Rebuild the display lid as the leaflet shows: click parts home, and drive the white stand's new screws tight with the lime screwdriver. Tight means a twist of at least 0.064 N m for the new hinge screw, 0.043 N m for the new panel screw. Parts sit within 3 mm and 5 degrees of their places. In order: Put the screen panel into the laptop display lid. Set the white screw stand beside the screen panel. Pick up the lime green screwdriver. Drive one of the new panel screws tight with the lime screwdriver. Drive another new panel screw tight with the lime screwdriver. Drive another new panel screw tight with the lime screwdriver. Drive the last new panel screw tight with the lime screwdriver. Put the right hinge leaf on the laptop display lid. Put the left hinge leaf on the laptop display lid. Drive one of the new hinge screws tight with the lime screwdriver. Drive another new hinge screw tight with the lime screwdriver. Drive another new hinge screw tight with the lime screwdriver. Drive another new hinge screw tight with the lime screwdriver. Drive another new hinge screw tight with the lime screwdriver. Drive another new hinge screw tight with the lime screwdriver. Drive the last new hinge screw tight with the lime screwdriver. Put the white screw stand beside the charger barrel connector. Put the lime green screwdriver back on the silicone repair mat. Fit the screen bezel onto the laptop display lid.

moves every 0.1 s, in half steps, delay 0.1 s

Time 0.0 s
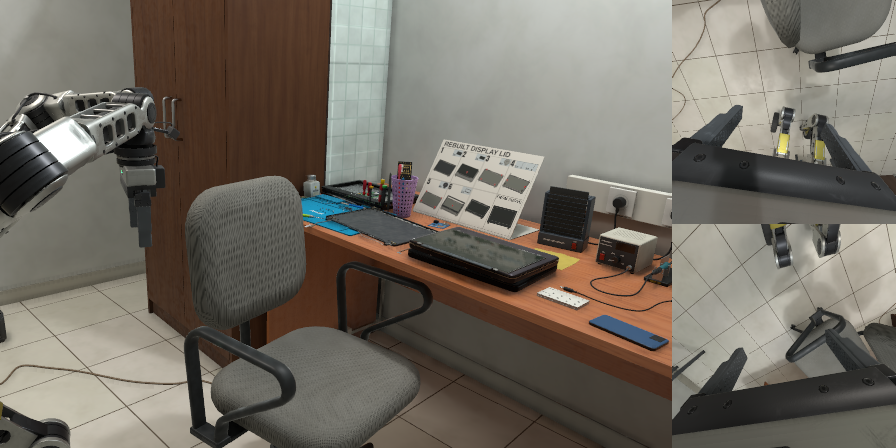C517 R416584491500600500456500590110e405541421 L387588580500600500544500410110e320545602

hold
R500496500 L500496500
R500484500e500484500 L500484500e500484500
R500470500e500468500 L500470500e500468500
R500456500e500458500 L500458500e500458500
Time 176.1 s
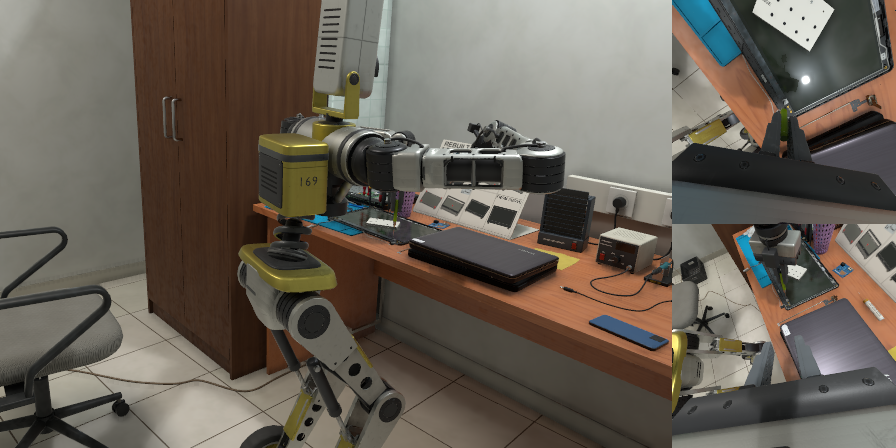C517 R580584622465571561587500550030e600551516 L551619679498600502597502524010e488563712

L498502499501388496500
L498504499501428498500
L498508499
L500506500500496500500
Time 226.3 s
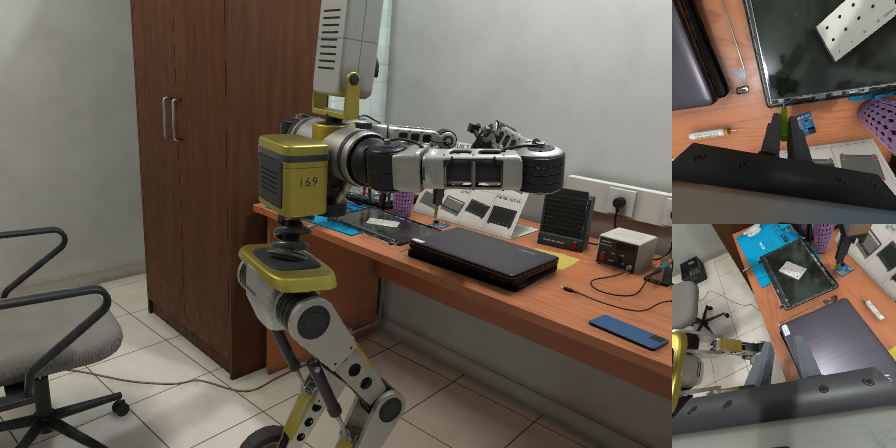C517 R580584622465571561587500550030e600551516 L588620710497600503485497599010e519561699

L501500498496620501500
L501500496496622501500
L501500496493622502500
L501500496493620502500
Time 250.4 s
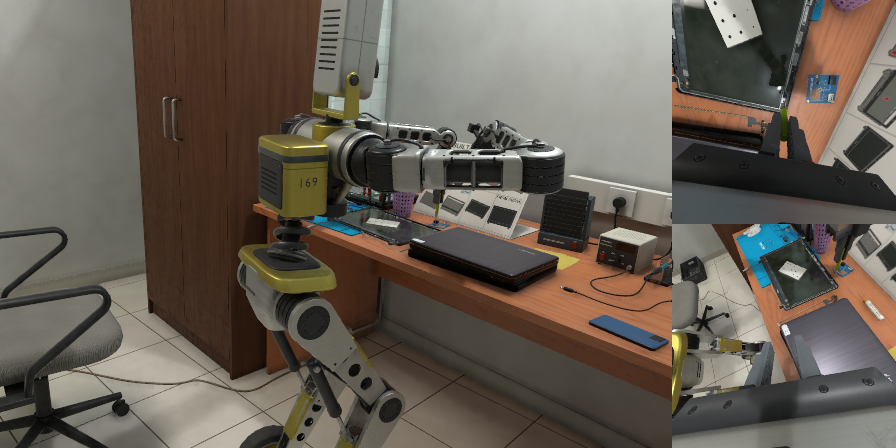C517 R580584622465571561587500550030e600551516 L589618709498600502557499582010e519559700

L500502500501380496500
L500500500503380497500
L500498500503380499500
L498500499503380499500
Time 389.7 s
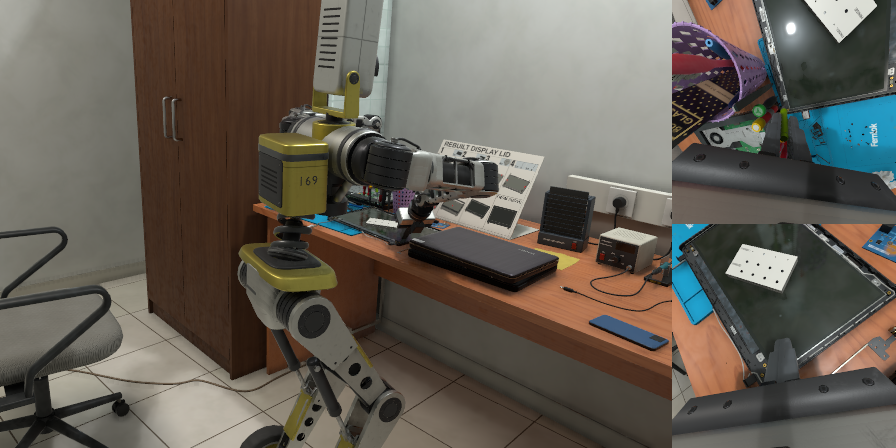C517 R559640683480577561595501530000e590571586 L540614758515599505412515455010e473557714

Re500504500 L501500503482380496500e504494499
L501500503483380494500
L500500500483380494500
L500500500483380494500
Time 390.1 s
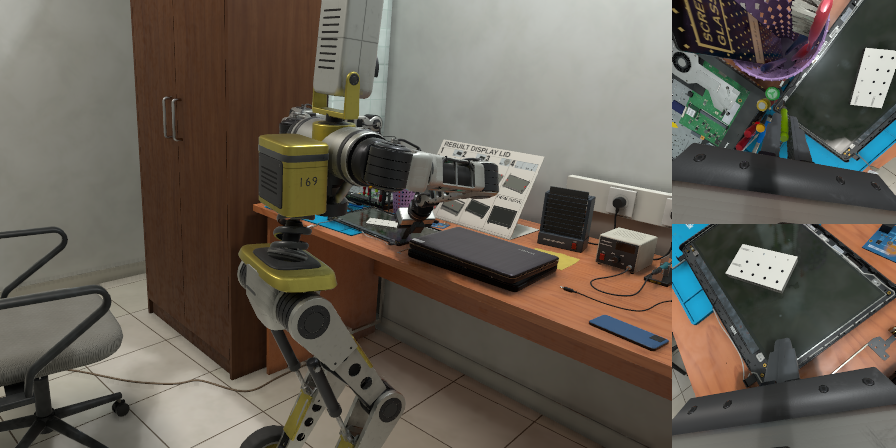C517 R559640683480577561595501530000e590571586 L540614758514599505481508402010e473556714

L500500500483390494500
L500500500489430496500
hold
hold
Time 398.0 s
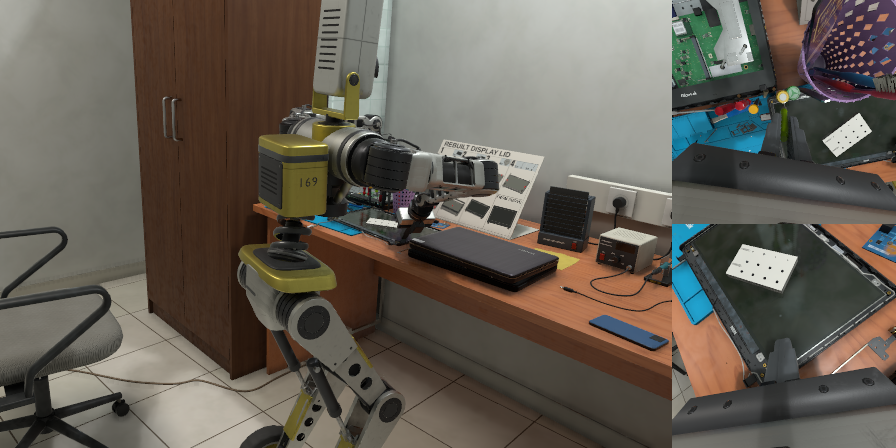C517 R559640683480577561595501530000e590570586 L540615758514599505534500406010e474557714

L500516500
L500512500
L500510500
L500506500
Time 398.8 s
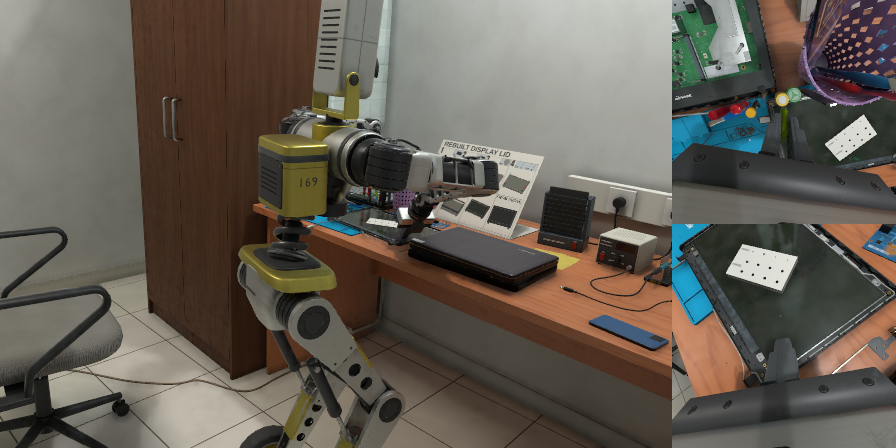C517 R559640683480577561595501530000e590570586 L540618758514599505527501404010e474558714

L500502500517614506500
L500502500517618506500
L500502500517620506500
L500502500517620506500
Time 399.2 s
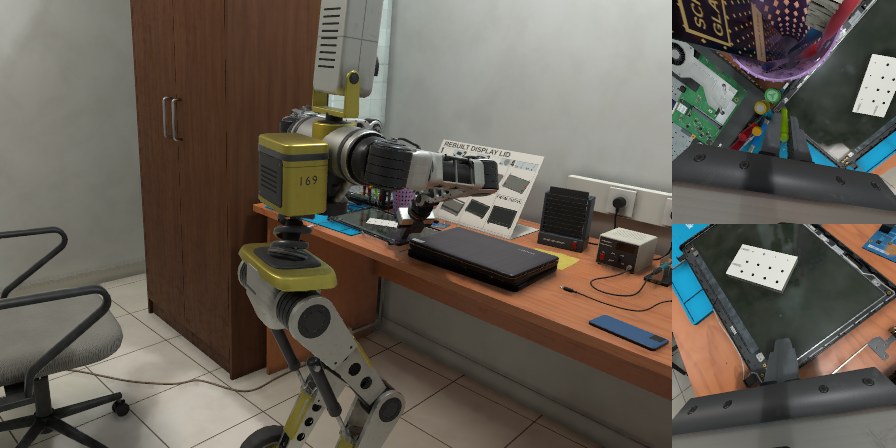C517 R559640683480577561595501530000e589570586 L540618758515599505446512417010e474557714

L500502500517620506500
L500502500517620506500
L498502499517620506500e497496501
L498502499517618506500
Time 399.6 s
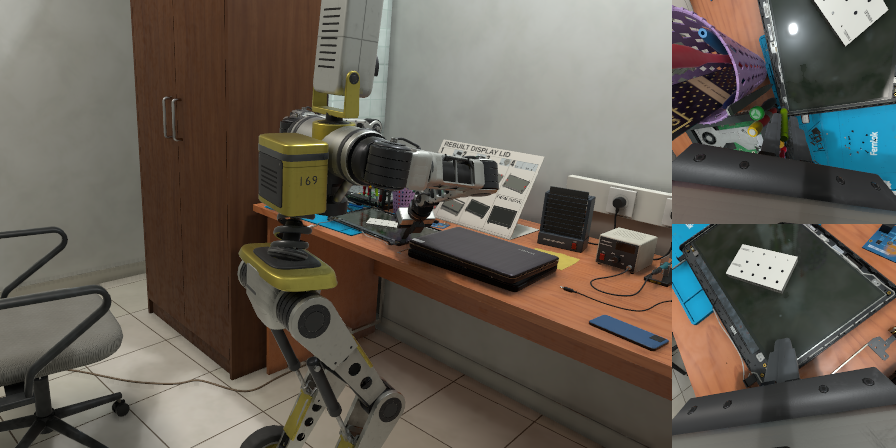C517 R559640683480577561595501530000e589570586 L540618758515599505401515492010e474558714

L498502499517618506500
L499502502519620507500
L499502502519620507500
L499502502517618506500
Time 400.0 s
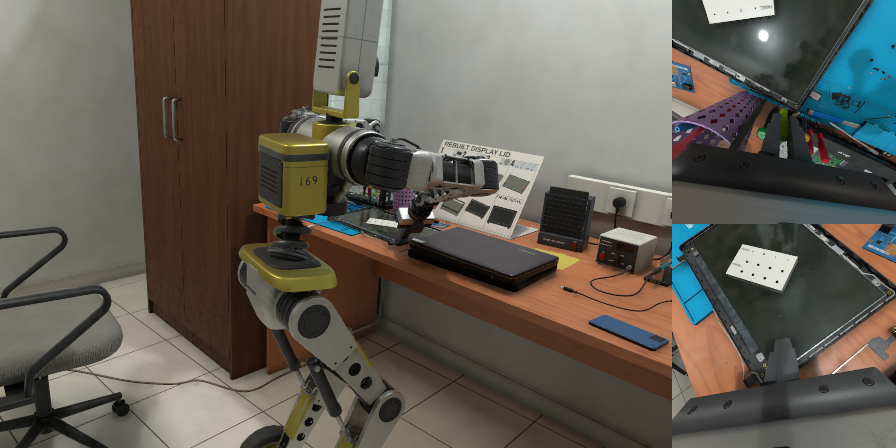C517 R559640683480577561595501530000e589570586 L540618758515599505432507573010e474558714

L499502502519618507500
L499502502519620507500
Re501502498 L497502503519620507500e500494500
L499502504519618507500
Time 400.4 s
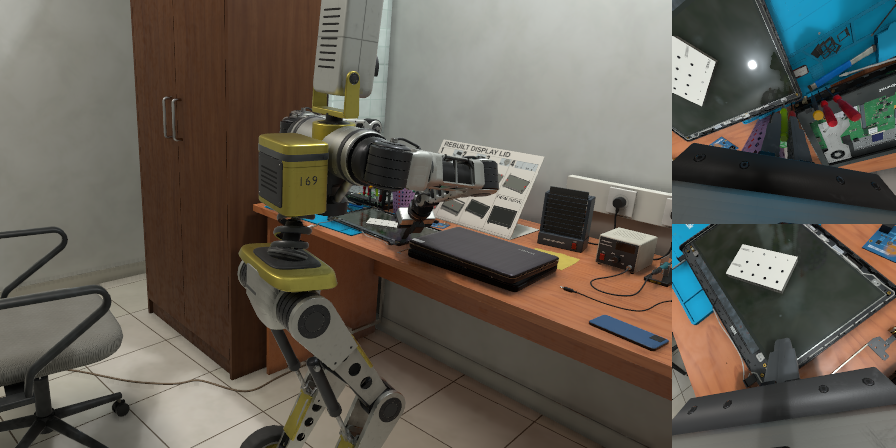C517 R559640683480577561595501530000e589570586 L540618758515599504514494599010e474558714

L499502504519618507500
L499502504519620507500
L499502504519620507500
L499502504519618507500
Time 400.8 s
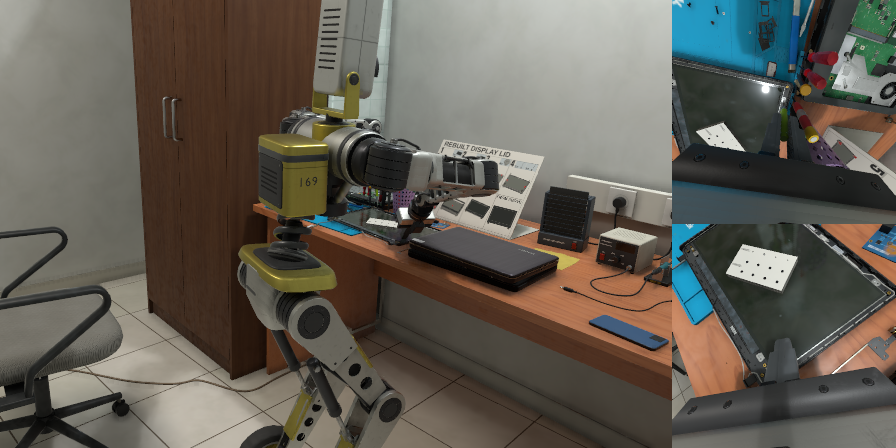C517 R559640683480577561595501530000e590570586 L540618758515599504586485550010e474558714

L501502504519618507500
L501502504519618507500
L501502504519618505500
L499502504519612505500e497496501
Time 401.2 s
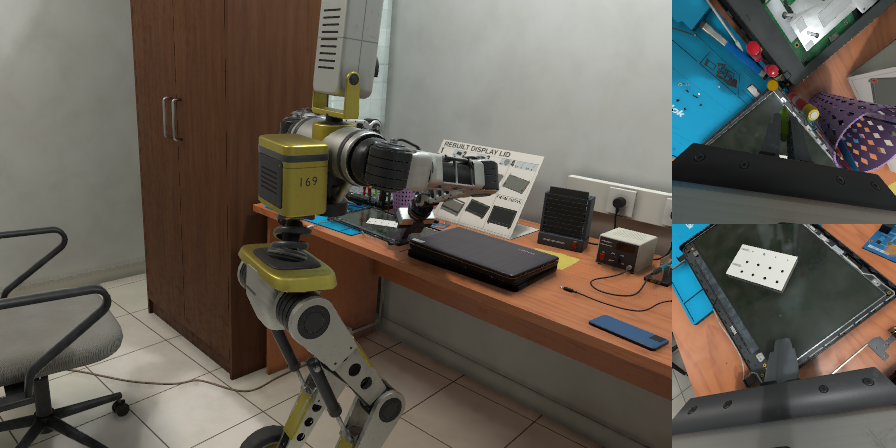C517 R559640683480577561595501530000e590570586 L540618758515599503592488464010e474559714

L499502502513570505500
L500502500505526504500
hold
hold
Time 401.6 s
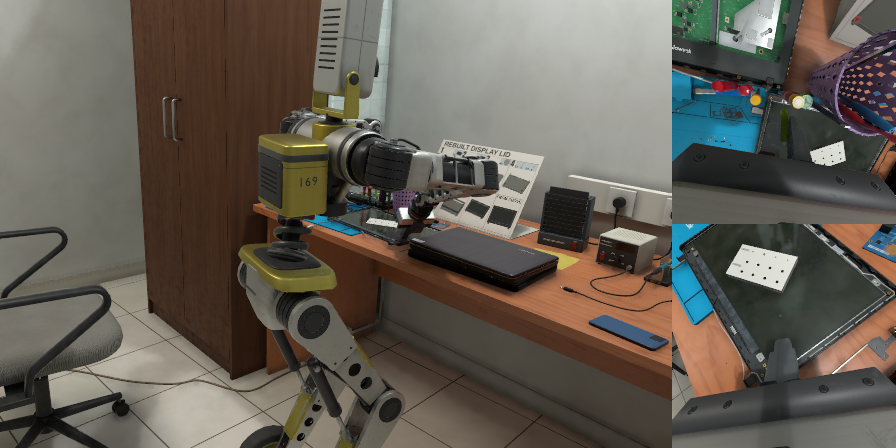C517 R559640683480577561595501530000e590570586 L540618759514599505569494428010e474558714

hold
L500498500
L500494500498490499500
L500492500492450497500
L500492500485406495500
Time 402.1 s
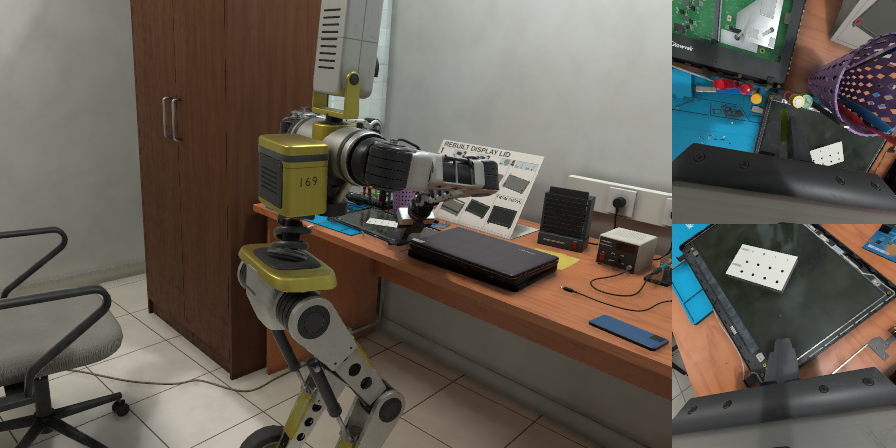C517 R559640683480577561595501530000e590570586 L540617758514599505579492440010e474558714

L500492500483386494500
L500492500483382494500
Re500500500 L500492500483380494500e500492500
L500494500483380494500e500488500
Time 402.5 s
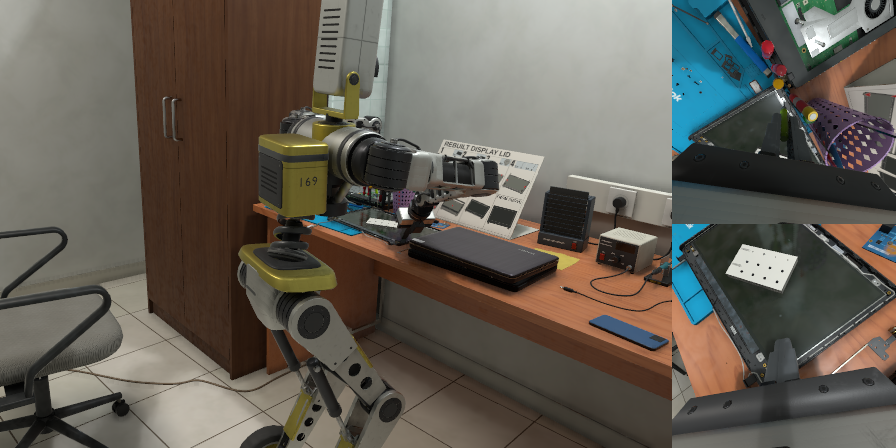C517 R559640683480577561595501530000e590570586 L540615758514599505596485523010e473558714

L503496499483382494500
L501500498483382494500
L500502500483380494500
L500500500483380494500
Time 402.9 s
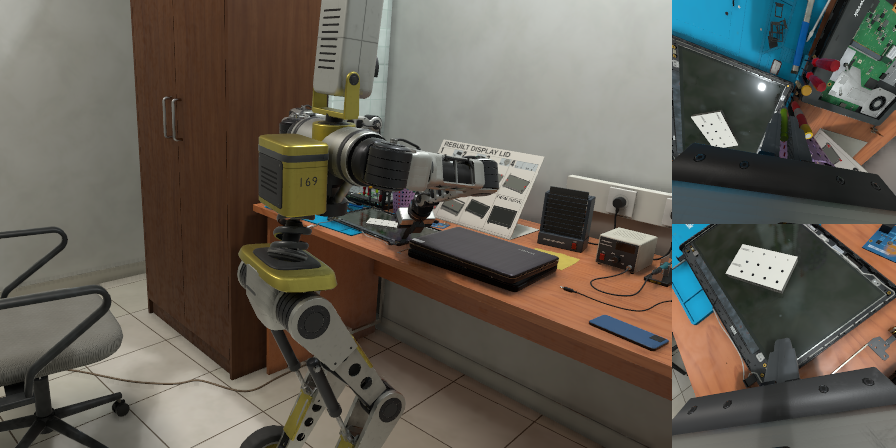C517 R559640683480577561595501530000e590570586 L540615758514599505542489590010e473557714

L500500500483380494500
L500500500483382494500
L500500500481382493500
L502500501481380493500
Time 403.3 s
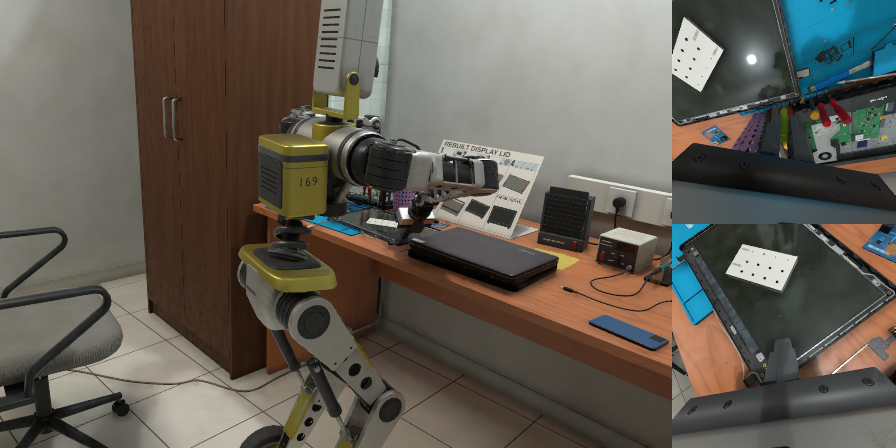C517 R559640683480577561595501530000e590570586 L540615758515599505456502590010e473557714

L502502501482380496500
Re500500500 L502502501482380496500e503492499
L500500500483380494500
L500498500483382494500
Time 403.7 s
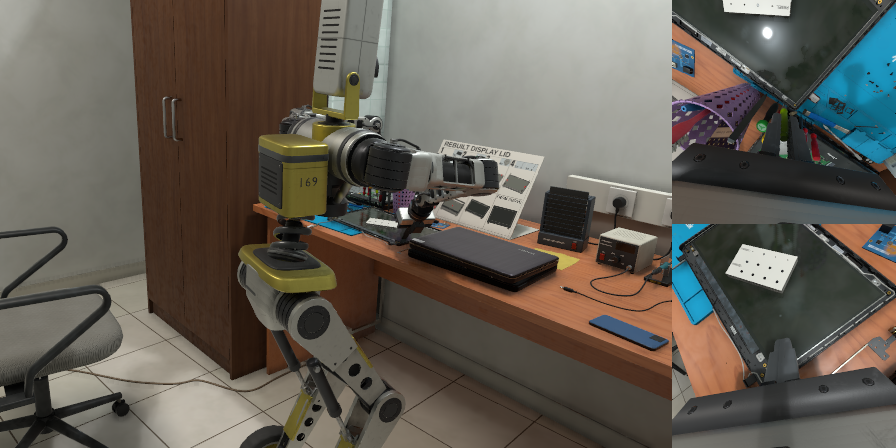C517 R559640683480577561595501530000e590570586 L540615758515599505403513521010e474556714

L500500500482382496500
L502502501482380496500
L502500501483380494500
L501500503483380494500
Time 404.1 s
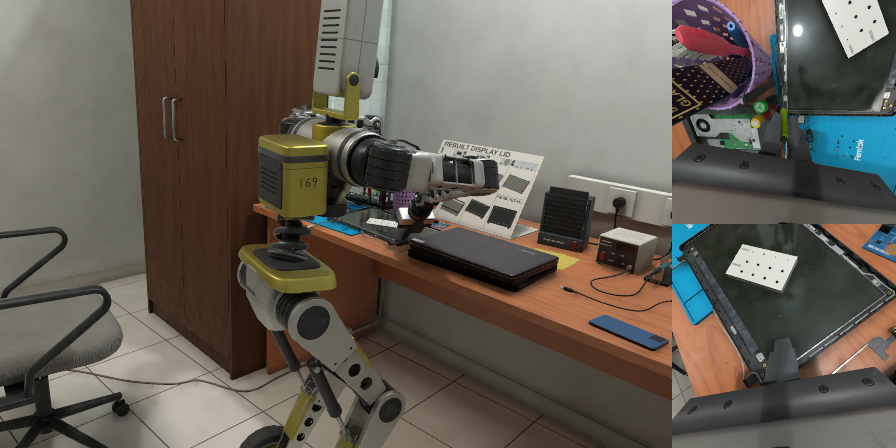C517 R559640683480577561595501530000e590570586 L540615758514599505424514436010e474557714

L499500502483382494500
L500500500483382494500e502494501
Re499510497 L500500500483380494500
L500500500483388494500
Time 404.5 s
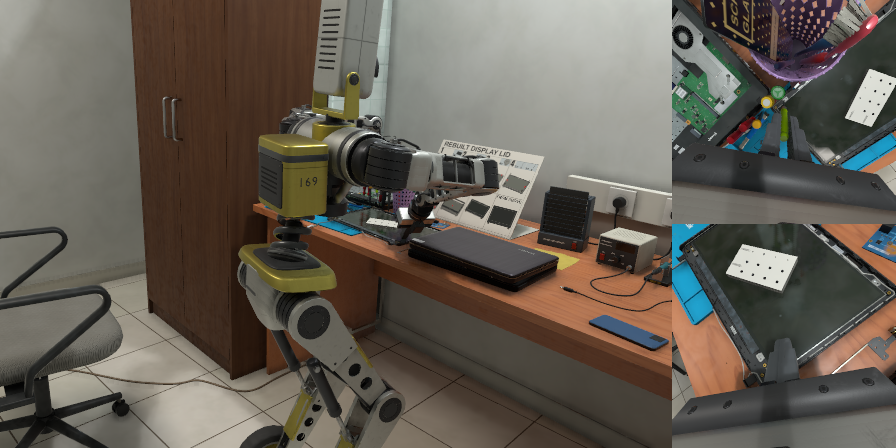C517 R559640683480577561595501530000e589570586 L540615758515599505503505400010e474556714

L500502500488430498500
hold
L502500501500496500500
hold
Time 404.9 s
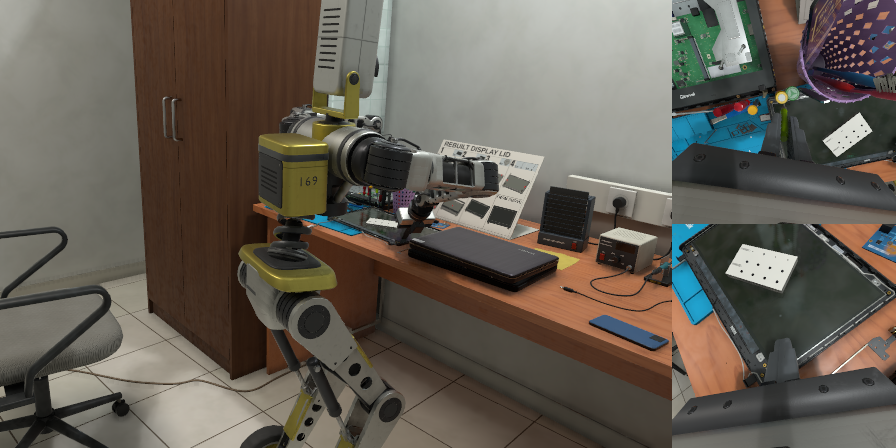C517 R559640683480577561595501530000e590571586 L540615758514599505533500406010e474556714

hold
hold
L499508502
L499516502
L499516502
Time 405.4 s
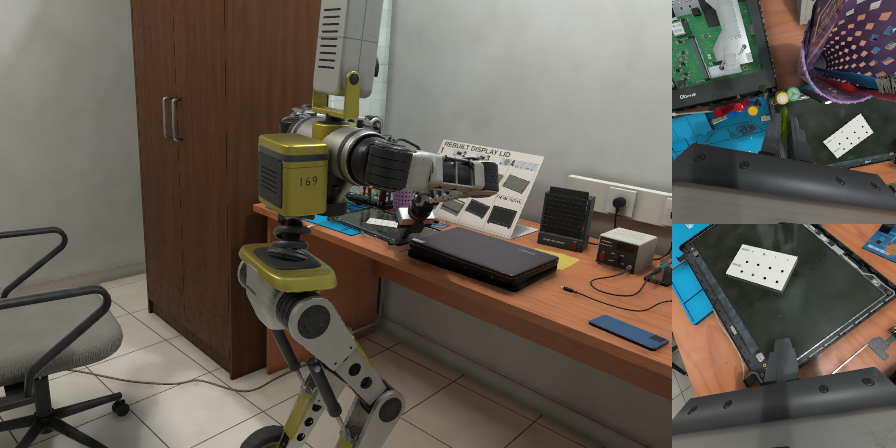C517 R559640683480577561595501530000e590571586 L540616759514599505533500406010e474556714

L499512502
L500510500
L500508500
hold
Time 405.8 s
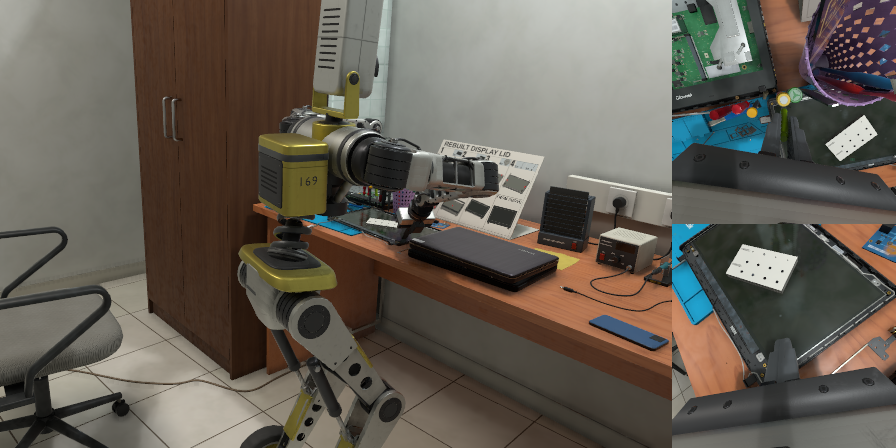C517 R559640683480577561595501530000e590571586 L540618759514599505533500406010e474557714

L500506500500508500500
L500506500506550502500
L500506500513594505500
L500506500517616506500
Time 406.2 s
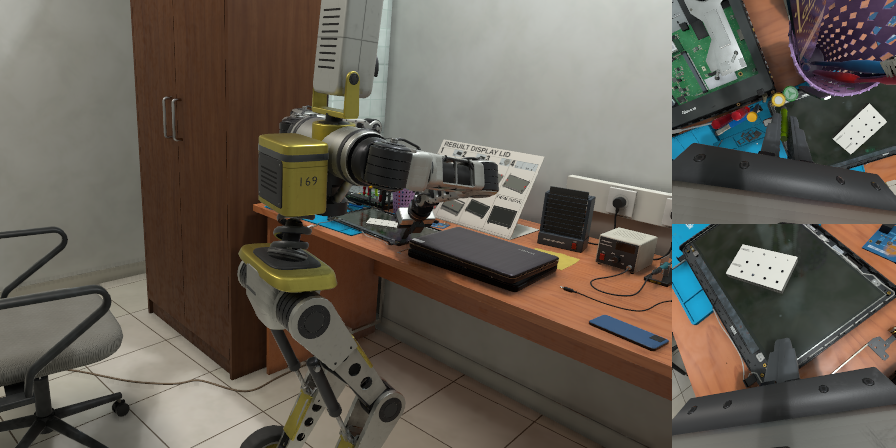C517 R559640683480577561595501530000e590571586 L540618759515599505499505400010e474557714

L500506500517620506500
L500506500517620506500
L500506500517620506500e500498500
L500506500517622506500
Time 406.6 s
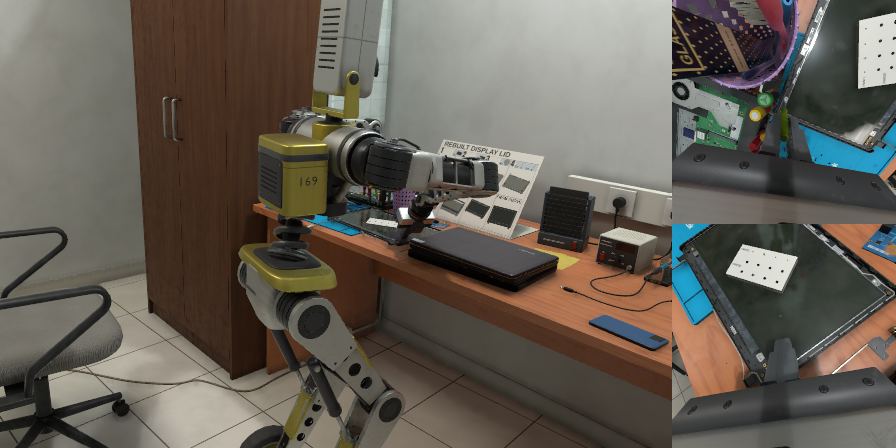C517 R559640683480577561595501530000e589571586 L540618759515599505422515439010e474558714

L500506500519622507500
L499506497519620507500
L498506499517620506500
L498508499516620508500
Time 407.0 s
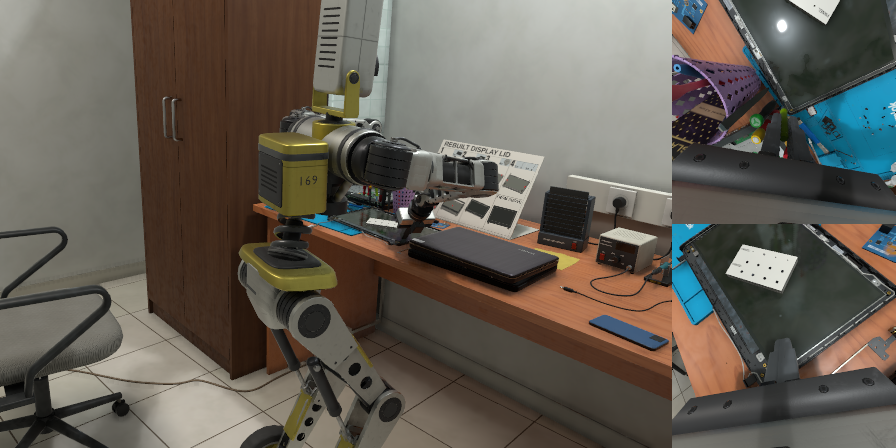C517 R559640683480577561595501530000e589571586 L540618758515599505404514524010e474558714

L498508499516620508500
L498506499516622508500
L497506501516622508500e500498500
L497508501518620509500
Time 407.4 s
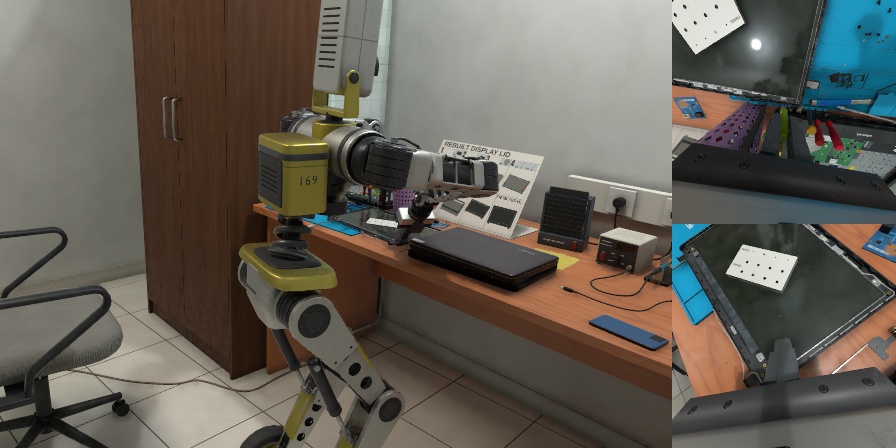C517 R559640683480577561595501530000e590571586 L540618758515599505459502591010e474558714

L497508501519620507500
L497508501516622508500
L497506503516622508500
L497506501518620509500
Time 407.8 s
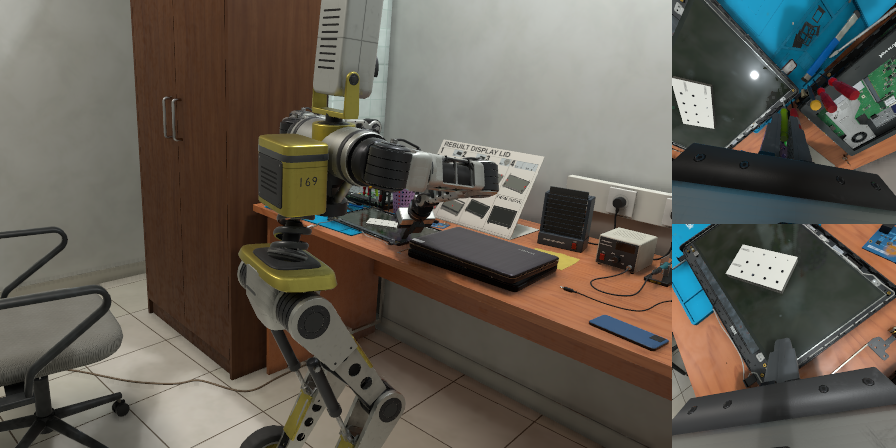C517 R559640683480577561595501530000e590571586 L540618758515599504545489589010e474559714

Re500500500 L497508501519620507500e500496500
L497508503519620507500
L499506504518620509500
L499506504518620509500
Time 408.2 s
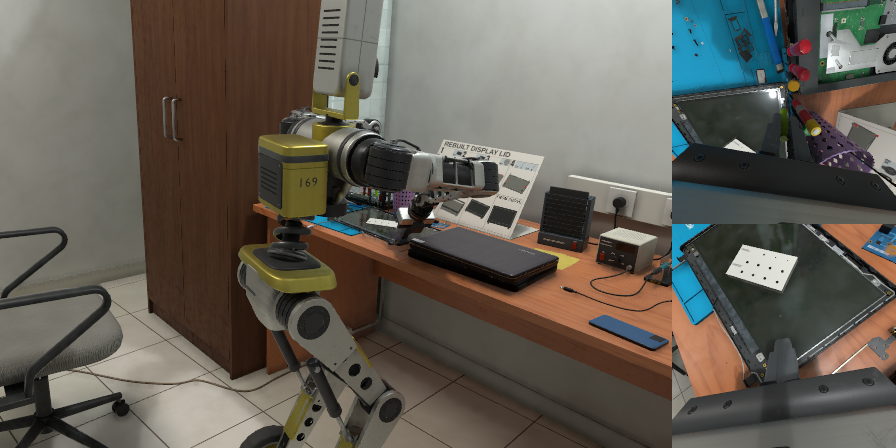C517 R559640683480577561595501530000e590571586 L540618758515599504597484519010e474558714

L499508502518620509500
L499508502519620507500
L499508502517612506500
L499506502511572504500
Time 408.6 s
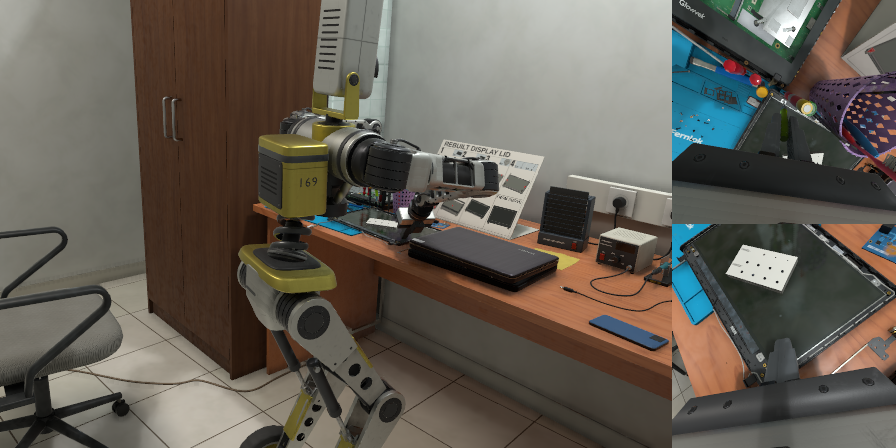C517 R559640683480577561595501530000e590571586 L540618759515599504577491437010e474559714

L499506502505528504500
hold
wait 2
L497500501
L497494501500492500500
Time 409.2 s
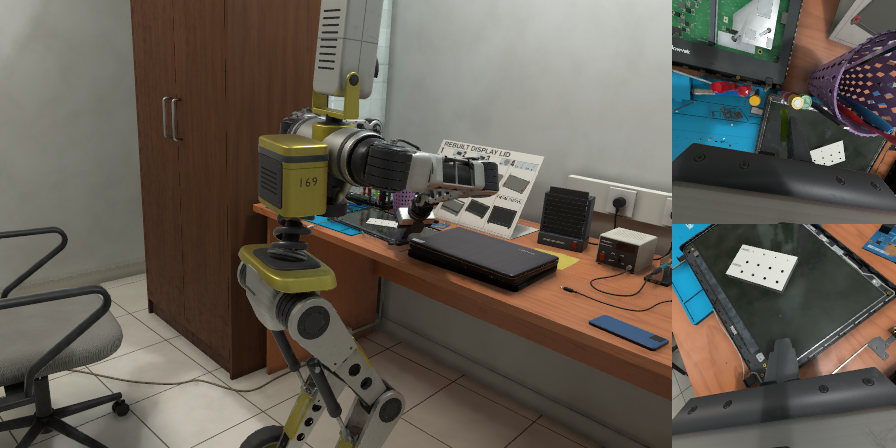C517 R559640683480577561595501530000e590571586 L540618759515599504569493428010e474559714

L499492502494450498500
L500492500487406495500e499492502
L500492500483386494500e499490502
L500492500483382494500e500492500
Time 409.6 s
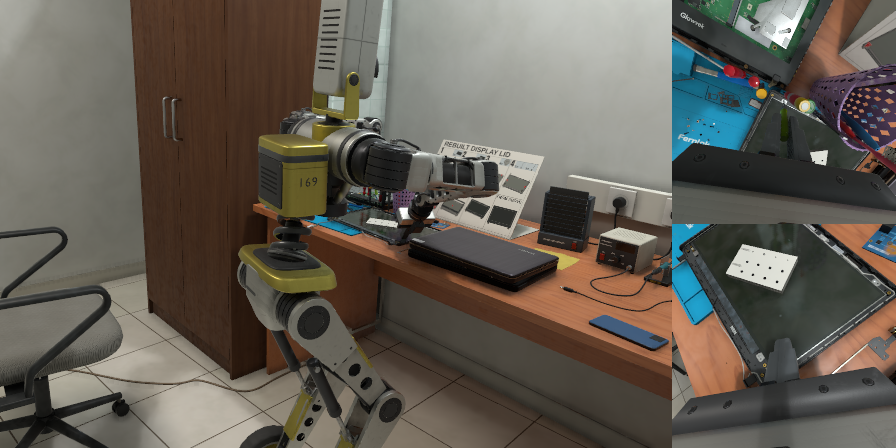C517 R559640683480577561595501530000e590571586 L540616759514599505594488468010e474558714

L500494500483380494500
L500494500483380494500
L498496499481382493500
L500500500481382493500
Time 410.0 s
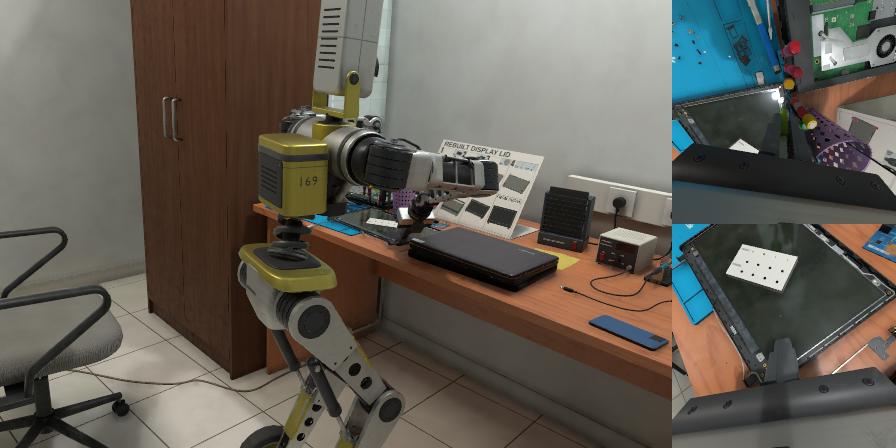C517 R559640683480577561595501530000e590571586 L540615759514599505583485554010e474557714

L500502500482380496500
L501500498482380496500
L501500498483380494500
Re500500500 L500500500483380494500e498492499
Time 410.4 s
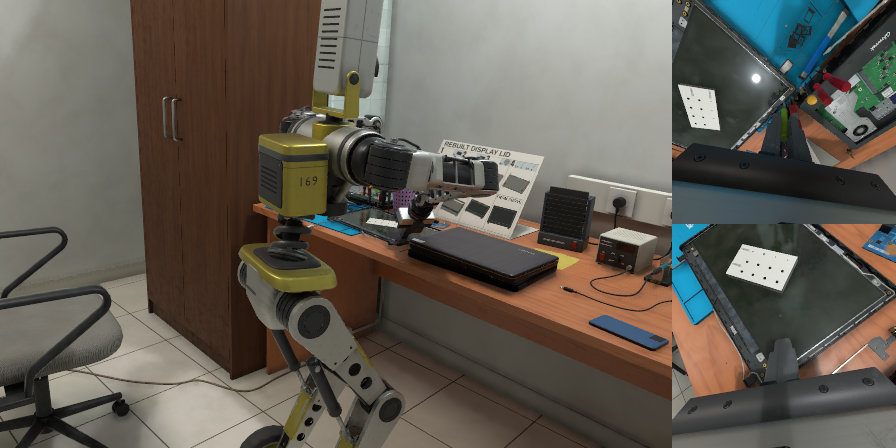C517 R559640683480577561595501530000e590571586 L540615758514599504509494599010e474558714

L502500501483382494500
L502500501483382494500
L502502501482380496500
L500500500482380496500
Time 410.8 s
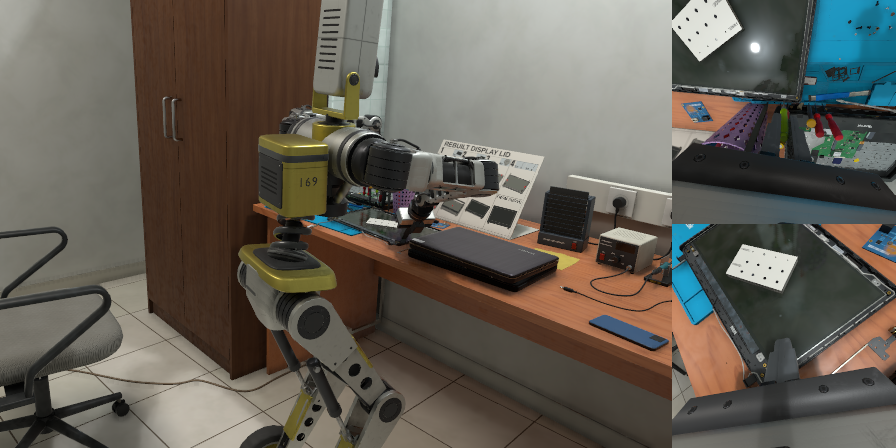C517 R559640683480577561595501530000e590570586 L540615758515599505429507570010e474557714

L500500500483382494500
L500500500483382494500
L502500501482380496500
L502500501482380496500e505496498
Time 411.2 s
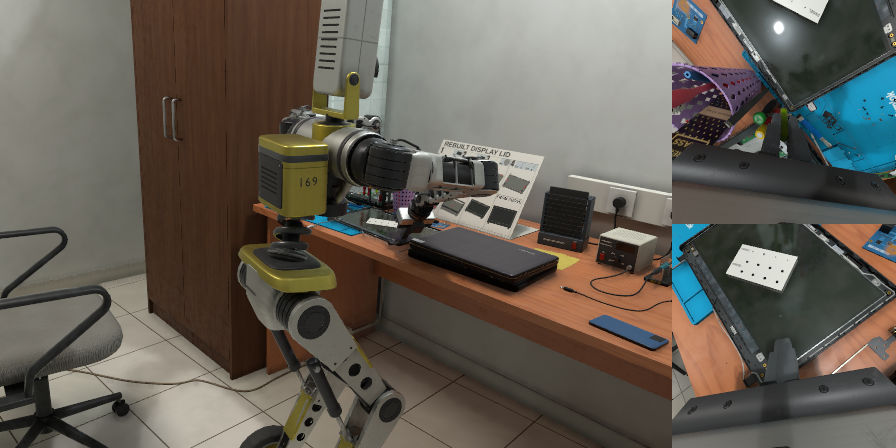C517 R559640683480577561595501530000e590570586 L540615758515599505402515488010e474557714

L502502501483380494500
L499500502483380494500
L499500502483382494500
L499500502483382494500
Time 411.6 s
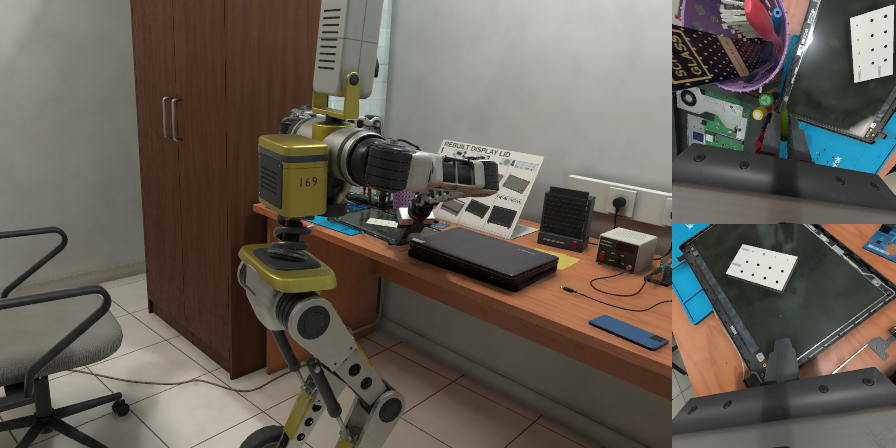C517 R559640683480577561595501530000e590571586 L540615759515599505449512415010e474557714

L500502500482380496500e503494499
L500502500482388496500
L502500501491430497500
L500500500496474499500
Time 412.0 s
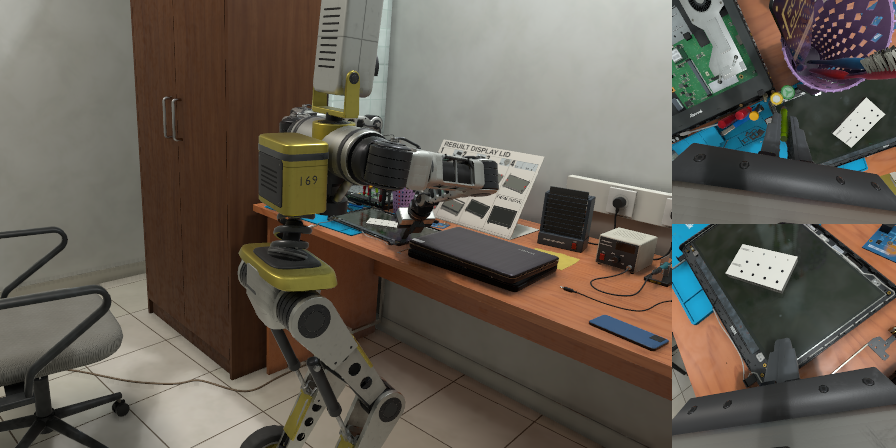C517 R559640683480577561595501530000e589570586 L540615759514599505531500405010e474556714

hold
L499500502
hold
hold
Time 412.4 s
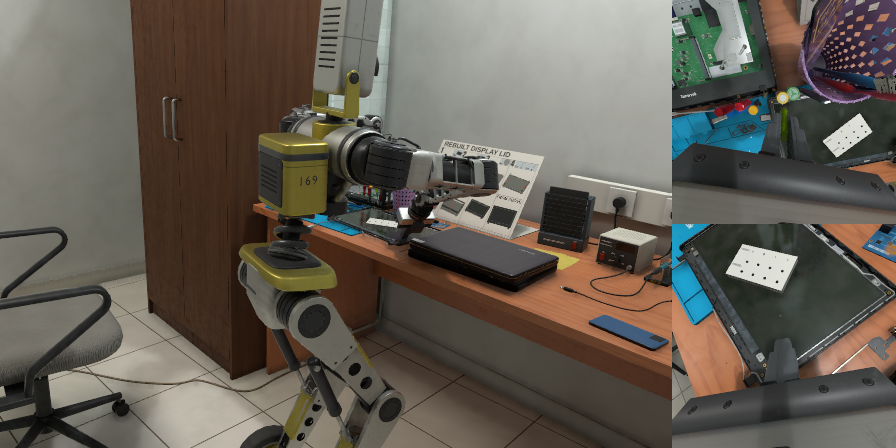C517 R559640683480577561595501530000e589570586 L540615759514599505533500406010e474556714

hold
L500508500
L498514499500498500500
L498516499
L499512502
